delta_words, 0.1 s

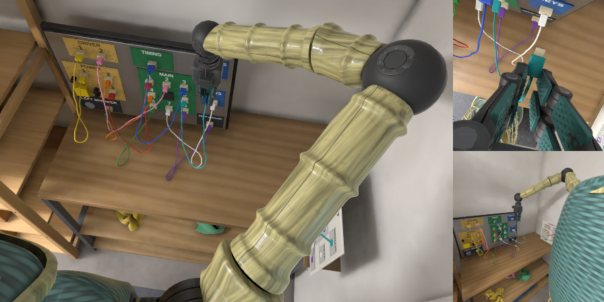R 5 807 687, 2 100 6, 99 -1 -14, 15. Camera 1954, 7 85 52, 100 -8 0

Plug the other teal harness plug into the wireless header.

R right 1 down 1 away 40 tipaway 0 close 15
